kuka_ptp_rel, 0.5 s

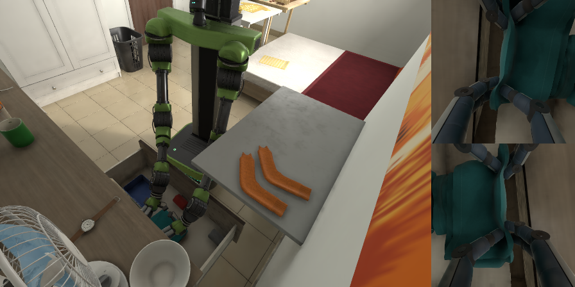R joints -36 36 42 -26 -38 40, 757 170 479, 97 21 -9, 9 -1 100, 2, tips 0 -7 142, 12 9 147, -12 16 145. L joints 16 21 67 32 -55 -47, 775 285 481, 93 -35 -10, -10 2 -99, 1, tips 0 2 143, 12 -13 149, -12 -19 145. Torso joints 218. Base. Camera 945 617 1487, -61 -31 -73, -52 85 7

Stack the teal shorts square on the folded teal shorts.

R: PTP_REL {A1 -0.48, A2 -1.73, A3 4.00, A4 8.91, A5 -7.11, A6 -4.52}
R: GRIP(0.0)
L: PTP_REL {A1 0.22, A2 -0.92, A3 2.80, A4 -5.83, A5 -8.48, A6 4.85}
L: GRIP(0.5)
